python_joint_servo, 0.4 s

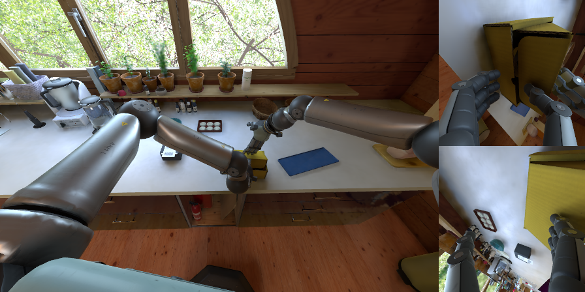R joints 96 29 -106 84 -43 0 -44, 706 -46 168, 40 42 -82, -88 -8 -47, 126, tips 0 -76 145, 23 73 147, 0 74 147, -23 74 146. L joints 90 10 -115 107 -54 -52 -11, 563 -51 83, 69 -20 -69, 69 -9 72, 41, tips 0 30 145, 23 -29 147, 0 -29 147, -23 -29 147. Torso joints 714. Base. Head 9 45. Camera 136 12 667, 70 11 -71, 16 -99 0
right.servo_j([1.682, 0.506, -1.849, 1.466, -0.747, 0.008, -0.766])
right.gripper.move(0.126)
right.move_thumb(0.000, -0.076, 0.145)
right.move_index(0.023, 0.073, 0.147)
right.move_middle(0.000, 0.074, 0.147)
right.move_ring(-0.023, 0.074, 0.146)
left.servo_j([1.575, 0.168, -2.012, 1.869, -0.942, -0.914, -0.184])
left.gripper.move(0.041)
left.move_thumb(0.000, 0.030, 0.145)
left.move_index(0.023, -0.029, 0.147)
left.move_middle(0.000, -0.029, 0.147)
left.move_ring(-0.023, -0.029, 0.147)
torso.move(0.714)
base.move(0.000, 0.000, 0.000)
head.move(0.158, 0.782)

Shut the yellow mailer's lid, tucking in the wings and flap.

right.servo_j([1.654, 0.520, -1.856, 1.494, -0.726, -0.024, -0.767])
right.move_index(0.023, 0.082, 0.143)
right.move_ring(-0.023, 0.074, 0.147)
left.servo_j([1.529, 0.148, -2.020, 1.887, -0.972, -0.974, -0.141])
left.gripper.move(0.043)
left.move_thumb(0.000, 0.032, 0.145)
